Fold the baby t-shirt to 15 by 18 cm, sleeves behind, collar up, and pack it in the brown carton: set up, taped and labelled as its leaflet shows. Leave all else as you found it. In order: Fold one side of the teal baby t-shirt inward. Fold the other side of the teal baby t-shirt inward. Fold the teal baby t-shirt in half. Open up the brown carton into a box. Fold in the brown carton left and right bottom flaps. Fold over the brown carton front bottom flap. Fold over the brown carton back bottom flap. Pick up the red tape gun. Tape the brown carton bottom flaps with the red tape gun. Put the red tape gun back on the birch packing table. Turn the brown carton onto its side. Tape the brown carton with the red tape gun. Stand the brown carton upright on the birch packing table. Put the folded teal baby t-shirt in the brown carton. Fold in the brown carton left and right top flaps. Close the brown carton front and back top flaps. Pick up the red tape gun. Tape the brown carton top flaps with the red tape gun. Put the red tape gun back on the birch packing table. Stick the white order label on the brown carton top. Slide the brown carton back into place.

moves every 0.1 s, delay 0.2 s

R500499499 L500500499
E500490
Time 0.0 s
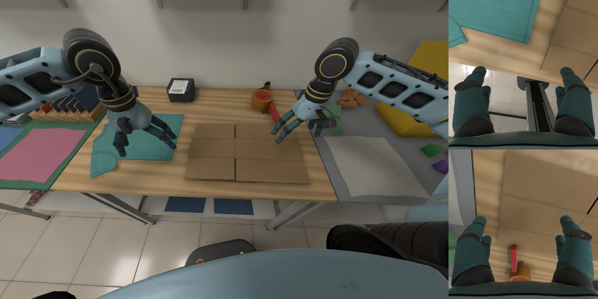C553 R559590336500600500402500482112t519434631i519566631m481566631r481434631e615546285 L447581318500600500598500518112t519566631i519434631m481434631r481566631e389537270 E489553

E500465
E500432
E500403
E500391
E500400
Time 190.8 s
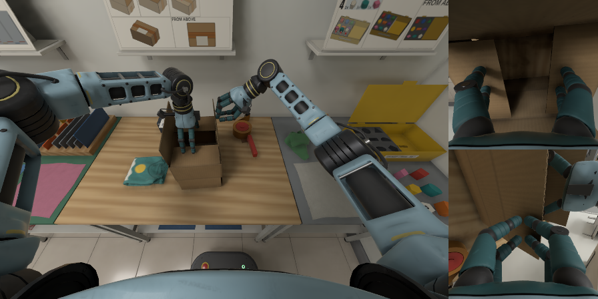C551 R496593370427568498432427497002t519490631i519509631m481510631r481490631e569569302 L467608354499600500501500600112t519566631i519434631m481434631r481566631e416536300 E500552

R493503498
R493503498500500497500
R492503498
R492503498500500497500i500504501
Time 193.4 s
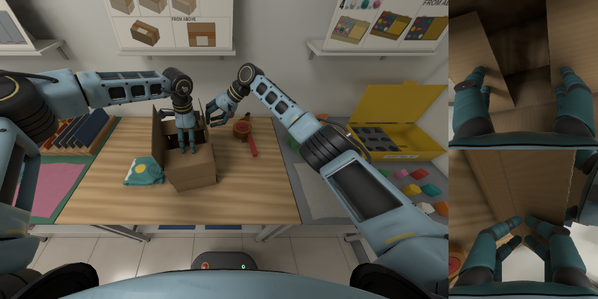C551 R487600369437578498422437498003t519490631i519510631m481510631r481490631e559567303 L467608354500600500501500600112t519566631i519434631m481434631r481566632e416535299 E500552

R511495497500501503500 L501475499m500499499r500500499
R513495497500501504500 L500472499
R514494496500500504500 L500471498
R515494496500500504500 L499470498
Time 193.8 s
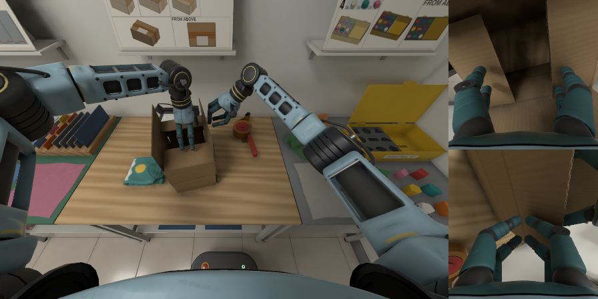C551 R490599369436577499423436498004t519490631i519510631m481510631r481490631e562568303 L467602354500600500501500600112t519566631i519434631m481435632r481565632e415533299 E500552

R515494496500500504500 L499471499
R515494496500501504500 L498473499
R515494496500501504500 L494475498500498500500
R515494496500501504500e515502497 L489476497500495500500
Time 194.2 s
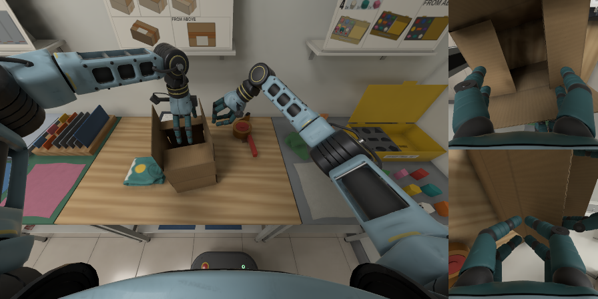C551 R494597368432574499426432499003t519490631i519510631m481510631r481490631e567570302 L467593354500600500501500600112t519566631i519434631m481434631r481566631e415530298 E500552

R515494496500500504500 L481477495500494500500
R514493496500500504500 L475480494500493500500
R515493496500500504500 L471485493500493500500
R514493496500500504500 L470491493500492500500
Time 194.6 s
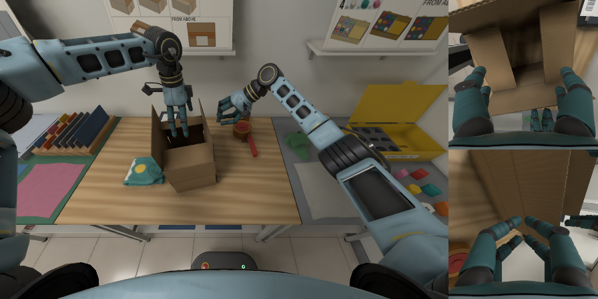C551 R498595367429571500429429499003t519490631i519510631m481510631r481490631e573571300 L464585353500600500497500600112t519566631i519434631m481434631r481566631e413527295 E500552

R515494496500501504500 L471496493500492500500
R515495496500501504500 L471498493500492500500
R515494496500501504500 L472500493500492500500e484500488
R514494497500500504500 L472501493500492500500
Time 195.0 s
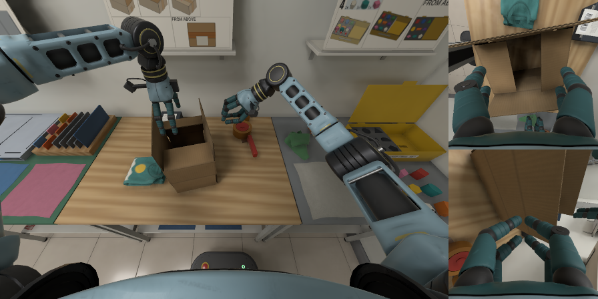C551 R503593366426567500433426499003t519490631i519510631m481510631r481490631e577573299 L455581352500600501489499599112t519566631i519434631m481434631r481566631e406526291 E500552

R512495497500500504500 L474501494500493500500
R511495497 L477501495500494500500
R509496497499500503500 L480501495499495501500
R508497497 L484502496499496501500
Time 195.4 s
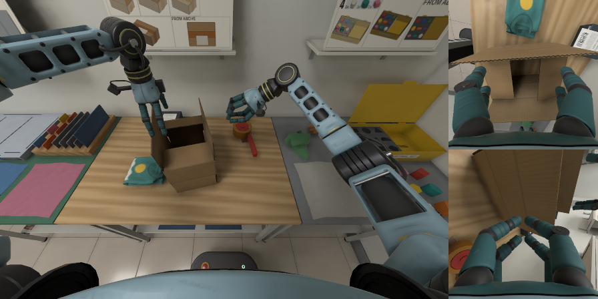C551 R508591366423564501436423500003t519490631i519510631m481510631r481490631e581574297 L445581350500600501480499598112t519566631i519434631m481434631r481566631e400526287 E500552

R506498498500500502500 L489501496
hold
hold
hold
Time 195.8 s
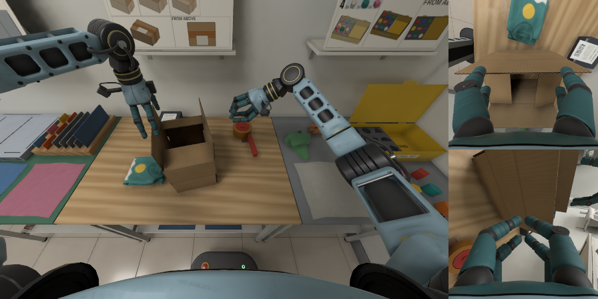C551 R510590365421562500438421500003t519490631i519510631m481510631r481490631e583574296 L440582349500600500475500597112t519566631i519434631m481434631r481566631e397527285 E500552

hold
L499503499501499500500
L498508498
L497515498500498500500
L497520498
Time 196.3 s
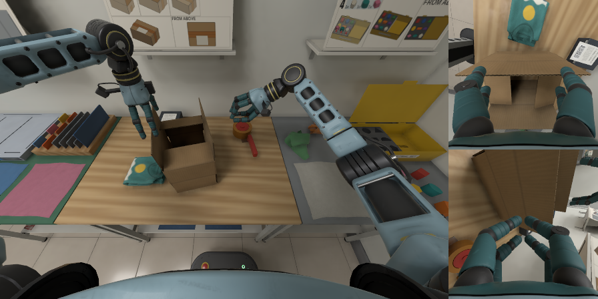C551 R510590365421561500439421500003t519490631i519510631m481510631r481490631e583575296 L439582349500600500475500597112t519566631i519434631m481434631r481566631e397527284 E500552

L498523498
L499524498
L500524498
L500524498
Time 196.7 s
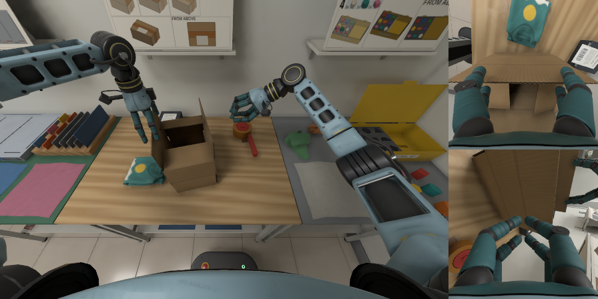C551 R510590365421561500439421500003t519490631i519510631m481510631r481490631e583575296 L438588349500600500473500596112t519566631i519434631m481434631r481566631e396529285 E500552

L500525499
L500524499
L501521499
L501517498
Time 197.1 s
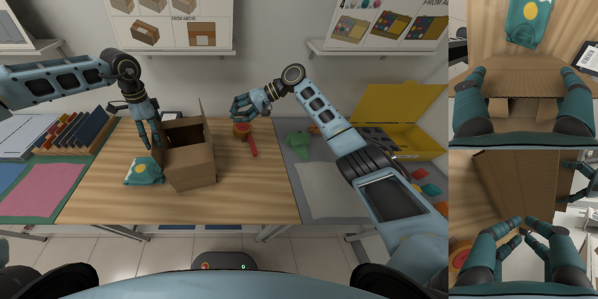C551 R510590365421561500439421500003t519490631i519510631m481510631r481490631e583575296 L438596349500600500473500596112t519566631i519434631m481434631r481566631e395532285 E500552

hold
L500505498
L500501499
hold
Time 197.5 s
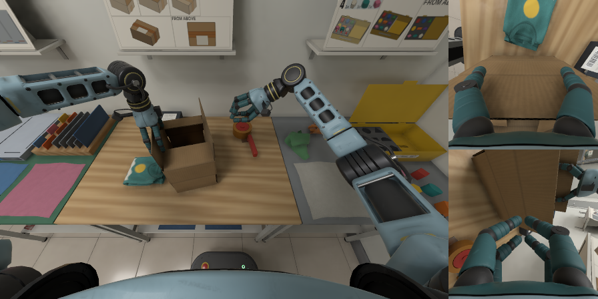C551 R510590365421561500439421500003t519490631i519510631m481510631r481490631e583575296 L438602348500600500473500596112t519566631i519434631m481434631r481566631e395534286 E500552

hold
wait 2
L501501498
L501502498r500500501
L500503499e503497502
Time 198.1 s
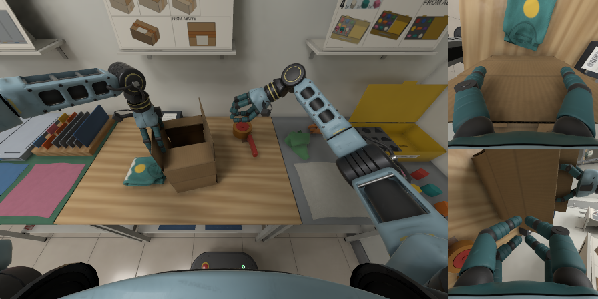C551 R510590365421561500439421500003t519490631i519510631m481510631r481490631e583575296 L438603349500600500473500596112t519566631i519434631m481434631r481566631e395534286 E500552

L500503499e503497502
L500503499e502499502
L501503499
L500503499
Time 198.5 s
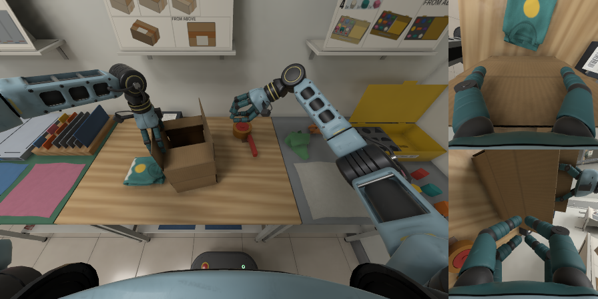C551 R510590365421561500439421500003t519490631i519510631m481510631r481490631e583575296 L438604349500600500473500596112t519566631i519434631m481434631r481566631e395534286 E500552

L500503499
L500503499
L500503498
L501503498
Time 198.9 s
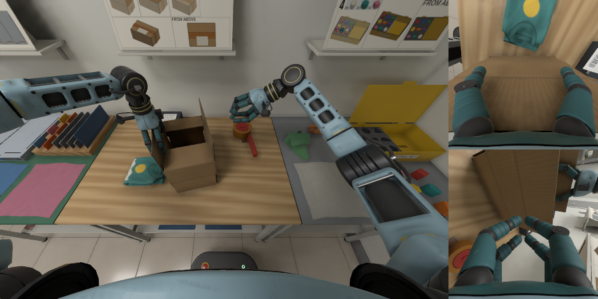C551 R510591365421561500439421500003t519490631i519510631m481510631r481490631e583575296 L438605349500600500473500596112t519566631i519434631m481434631r481566632e395534286 E500552

L501504499500499499500
L500504499
L500503499r500499499
L500503499500500500500
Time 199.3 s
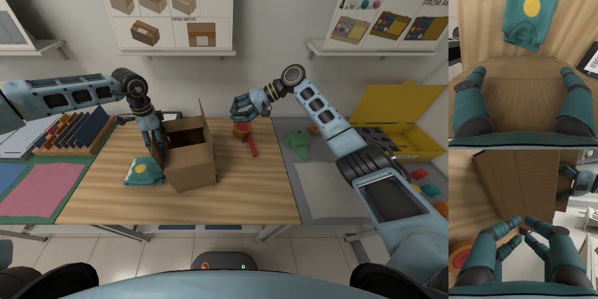C551 R510590365421561500439421500003t519490631i519510631m481510631r481490631e583575296 L438606348500600500473500596112t519566631i519434631m481434631r481566631e395535286 E500552

L500503499
L500503499
L500503499
L500503499
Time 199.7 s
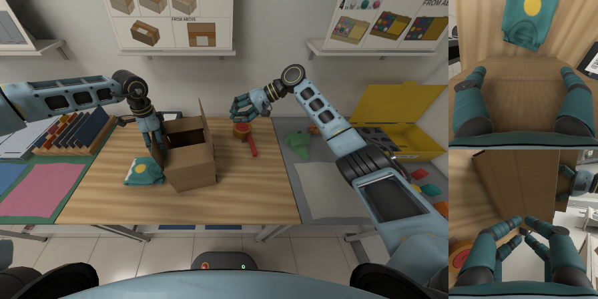C551 R510590365421561500439421500003t519490631i519510631m481510631r481490631e583575296 L438607349501600500472500596112t519566631i519434631m481434631r481566630e395535286 E500552

L500503499m500500501r500500501
Lm500501501
L500499499
hold
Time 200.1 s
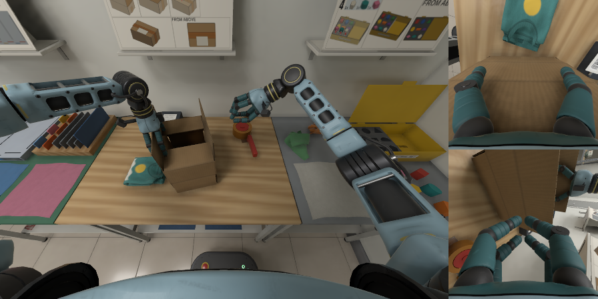C551 R510590365421561500439421500003t519490631i519510631m481510631r481490631e583575296 L438608349501600500472500596112t519566631i519434631m481433631r481566630e395536287 E500552

hold
hold
hold
hold
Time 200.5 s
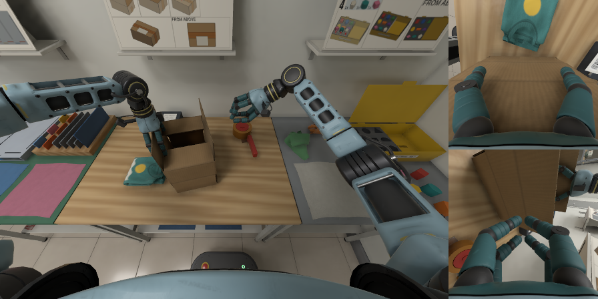C551 R510591365421561500439421500003t519490631i519510631m481510631r481490631e583575296 L438608349501600500472500596112t519566631i519434631m481434631r481566631e395536287 E500552

L503500499500501500500
L505500500500502500500
L508500501500503500500
L510501501500504500500
L512501502500505500500
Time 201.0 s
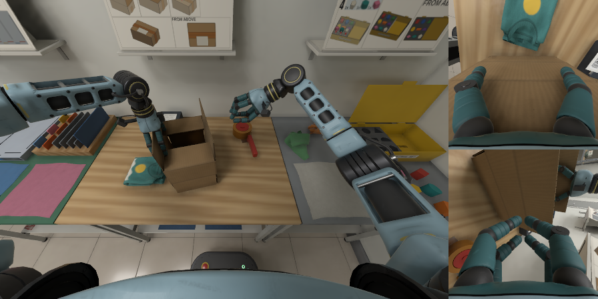C551 R510590365421561500439421500003t519490631i519510631m481510631r481490631e583575296 L439608349501600500474500596112t519566631i519434631m481434631r481566631e395536287 E500552

L514501502500505500500
L515500503500506500500
L516500503500506501500
L516500504500506501500
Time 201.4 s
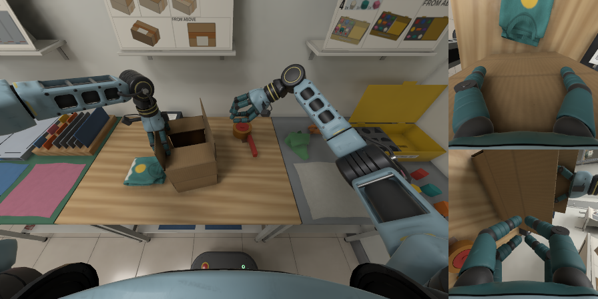C551 R510590365421561500439421500003t519490631i519510631m481510631r481490631e583575296 L442608350501600500479500598112t519566631i519434631m481434631r481566631e397536289 E500552

L516501503500506500500t499500501
L515501503500506500500
L515501503500506500500
L515501503500506500500
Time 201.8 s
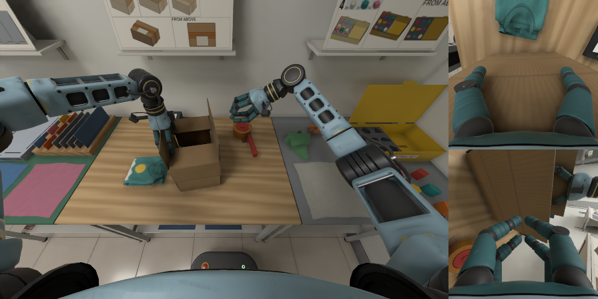C551 R510590365421561500439421500003t519490631i519510631m481510631r481490631e583575296 L447608351500600500485500599112t519566631i519434631m481434631r481566631e401536291 E500552

L516501503500506500500
L516501504500506500500m500501500
L516501503500506500500
L515501503500506500500t500499500
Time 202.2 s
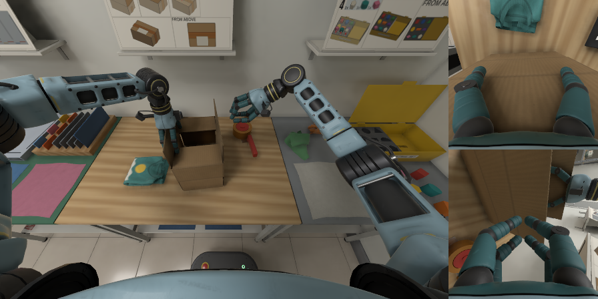C551 R510590365421561500439421500003t519490631i519510631m481510631r481490631e583575296 L452608353500600500491500600112t518566631i519434631m481434631r481566631e404536294 E500552

L513501502500506500500r500499500
L511501502500505500500
L508501501500504500500
L505501501t500500499
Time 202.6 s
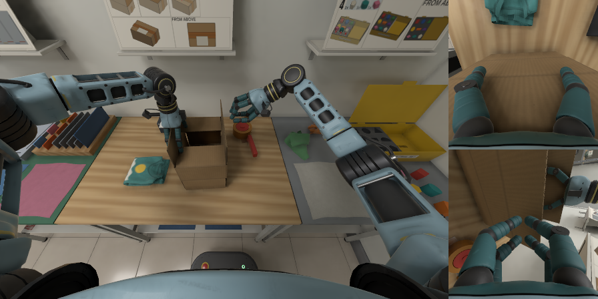C551 R510590365421561500439421500003t519490631i519510631m481510631r481490631e583575296 L456608354500600500498500600112t519566631i519434631m481434631r481566631e408536296 E500552

L503501500
hold
hold
hold
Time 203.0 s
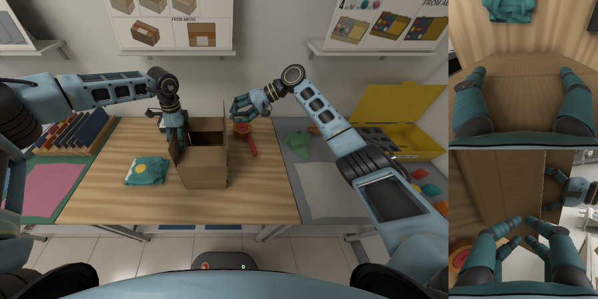C551 R510590365421561500439421500003t519490631i519510631m481510631r481490631e583575296 L458608354500600500500500600112t519565631i519434631m481434631r481566631e409536297 E500552

R499500497 Lt500501500
R497501495500499500500
R496502494
R495503493500498500500
R495502493 Lt499501501
R495502493
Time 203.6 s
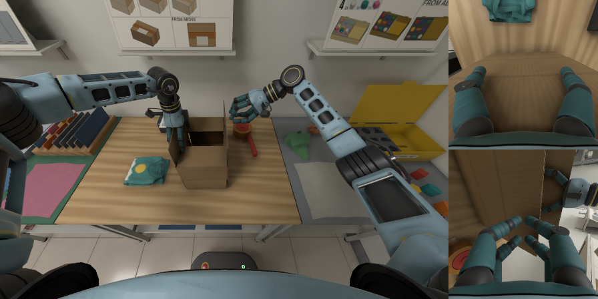C551 R510591365421562500438421500003t519490631i519510631m481510631r481490631e583575296 L458608355500600500500500600112t519566631i519434631m481434631r481566631e409536297 E500552

R497501495500499500500 Lm500501501
hold
Lt500499500r500498501
hold
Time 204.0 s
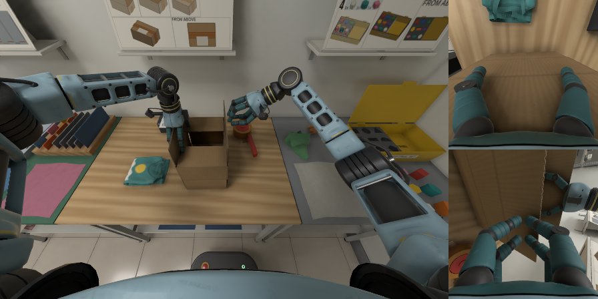C551 R508592363421562499438421499003t519490631i519510631m481510631r481490631e583576296 L458608355500600500500500600112t518567631i519434631m481434631r481566631e409536297 E500552

hold
R499499499 Lt500499499
R497499499500500499500 Lr500499501
R495499499 Lm500501500
R493499499
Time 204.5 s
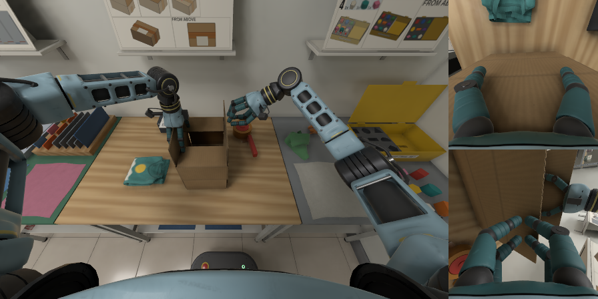C551 R508592363421562498438421499003t519490631i519510631m481510631r481490631e583576296 L458608355500600500500500600112t519566631i519434631m481434631r481566631e409536297 E500552

R493499499500500499500 Lt500501500
R492499499
R492499499500500498500
R492499499
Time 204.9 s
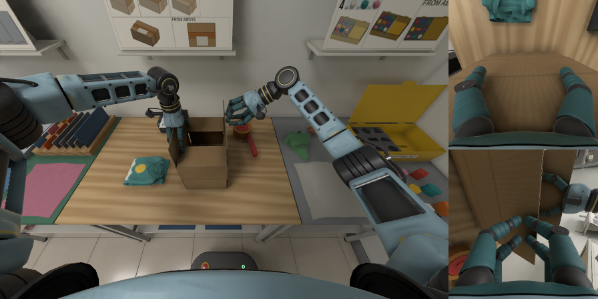C551 R506592363422563498437422499002t519490631i519509631m481509631r481490631e581576296 L458608355500600500500500600112t519566631i519434631m481434631r481566632e409536297 E500552

R492499499500500498500i500502501m500501500
R492500499500500498500i500503501 Lr500498500
R491500499i500504501
R491500499501500498500
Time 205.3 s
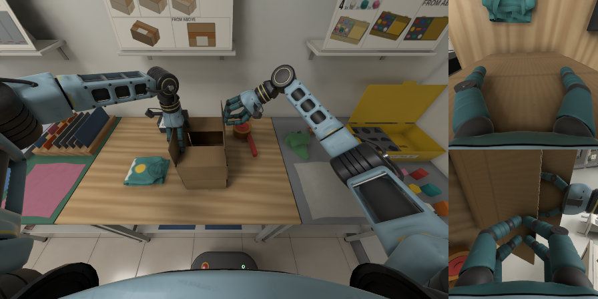C551 R503591363423564498436423499000t519490631i519507630m481508631r481490631e580575297 L458608355500600500500500600112t519566631i519434631m481434631r481566632e409536297 E500552

R490500499501501498500i500505502m500503501 Lr500499500
R490501498i500506502m500504501
R490501498500500498500i500507502 Lt499501501
R491502498500500498500i500508503m500505502
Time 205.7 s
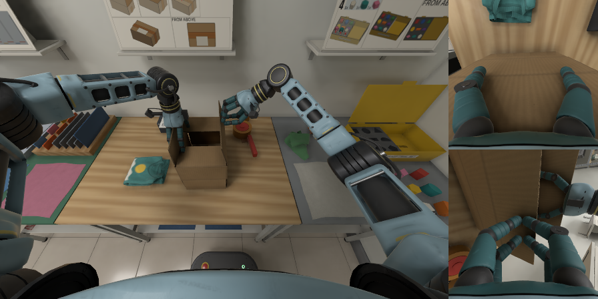C551 R501591363425566499434425499000t519490631i519506630m481507630r481490631e578574298 L458608355500600500500500600112t519566631i519434631m481434631r481565631e409536297 E500552

R491502499500500498500 Lt498500500
R490502499500500498500i500509503m500505502
R490502499500500498500i500509503m500505502 Lr500501500
R491502499500500498500i500510504m500506502
